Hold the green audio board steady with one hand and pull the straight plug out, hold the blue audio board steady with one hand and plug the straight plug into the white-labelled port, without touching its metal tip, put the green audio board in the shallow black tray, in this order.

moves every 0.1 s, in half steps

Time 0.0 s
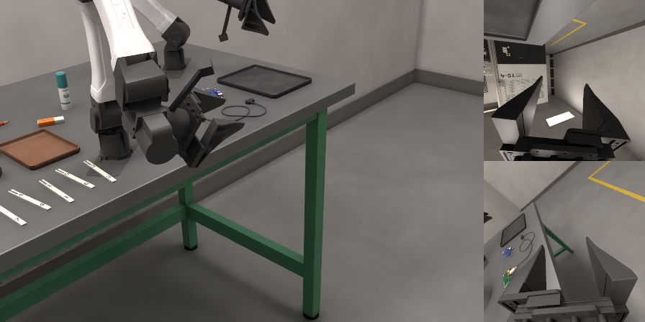C527 R490603494571548552544528415075 L520604658589542484526482595075

L500500500500500500491
L485502476502510504500
L461506441506528512500
L442512405510544520500
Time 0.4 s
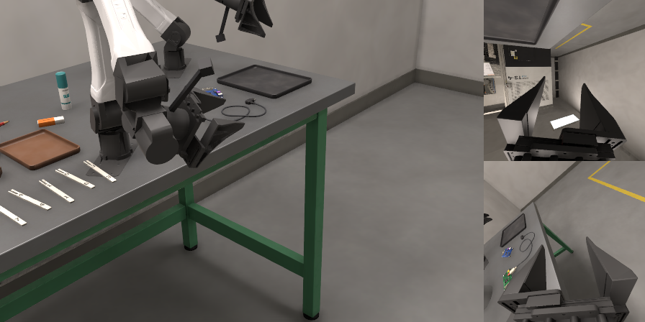C527 R490603494571548552544528415075 L517605652585547476535482592066

L433514382517554524500
L431516372519558526500
L427516370519560526500
L419518372521560526500
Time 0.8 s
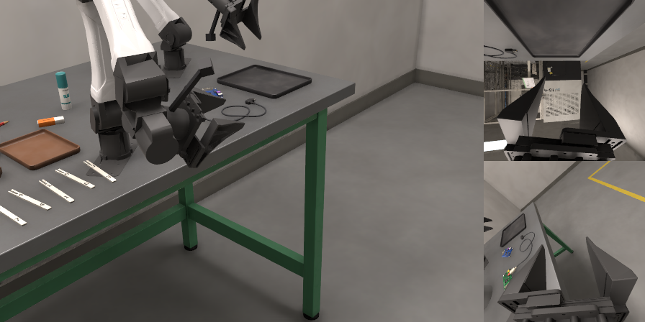C527 R490603494571548552544528415075 L504608631565562455567482572066

L411518376521560522500
L399518380522562519500
L387516389522564519500
L383514389524566519500
